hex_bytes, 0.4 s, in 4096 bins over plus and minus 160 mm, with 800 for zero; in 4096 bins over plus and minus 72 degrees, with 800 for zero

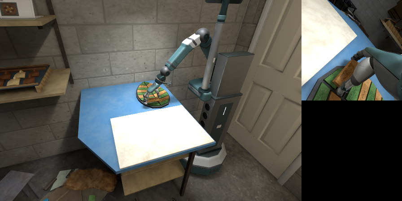R 28 639 1010, 3 100 6, -92 5 -39, 96, tips 15 -12 123, 21 97 125, 4 104 125. Base. Camera 711, 1 54 84, 100 -2 0

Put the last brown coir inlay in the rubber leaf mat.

800800800800800800226800800800800800800800800800918800800
